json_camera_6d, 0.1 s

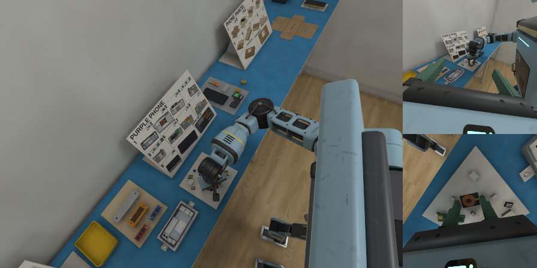R 53 230 901, 10 49 86, -91 39 -12, 45. L -25 491 385, 4 -78 62, 100 7 3, 110. Base. Camera 1760, -10 -49 -87
{"right": {"position": [0.053, 0.230, 0.901], "rotation": [0.400, 0.776, -0.488, -0.911, 0.395, -0.119], "gripper": 0.045}, "left": {"position": [-0.025, 0.491, 0.385], "rotation": [0.063, -0.619, -0.783, 0.997, 0.068, 0.026], "gripper": 0.110}, "base": [0.000, 0.000, 0.000]}

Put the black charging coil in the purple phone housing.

{"right": {"position": [0.053, 0.234, 0.906], "rotation": [0.399, 0.776, -0.488, -0.911, 0.394, -0.119], "gripper": 0.045}, "left": {"position": [-0.025, 0.491, 0.385], "rotation": [0.063, -0.619, -0.783, 0.997, 0.068, 0.026], "gripper": 0.110}, "base": [0.000, 0.000, 0.000]}
